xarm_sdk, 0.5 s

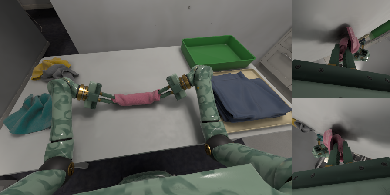R 493 -112 46, -4 86 -51, -64 -41 -64, 11. L 499 100 43, -5 -86 -52, 63 -43 65, 11. Base. Head -8 56. Camera 183 -10 505, 55 -8 -83, -14 -99 0
right.set_servo_cartesian([492.7, -111.7, 46.1, -128.4, 34.7, -21.7])
right.set_gripper_position(82)
left.set_servo_cartesian([498.7, 99.5, 43.0, 128.5, 34.2, 20.9])
left.set_gripper_position(86)
base.move(0.0, 0.0, 0.0)
head.move(-8.0, 56.0)

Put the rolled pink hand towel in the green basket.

right.set_servo_cartesian([493.5, -113.3, 44.9, -131.5, 37.0, -25.6])
right.set_gripper_position(47)
left.set_servo_cartesian([499.6, 100.9, 42.6, 131.5, 36.2, 25.3])
left.set_gripper_position(51)
base.move(0.0, 0.1, 0.0)
